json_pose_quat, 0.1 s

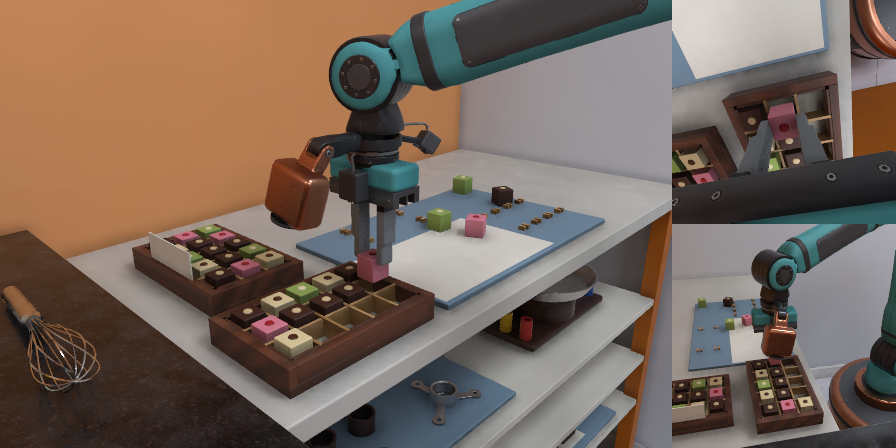R 513 374 84, 0 0 -100, -96 -28 0, 29. Camera -91 720 371, 85 -41 -34, -45 -89 -3
{"arm": {"position": [0.513, 0.374, 0.084], "rotation": [0.003, -0.801, 0.598, 0.000], "gripper": 0.029}}

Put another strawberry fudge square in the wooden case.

{"arm": {"position": [0.513, 0.374, 0.055], "rotation": [0.002, -0.803, 0.596, 0.000], "gripper": 0.028}}
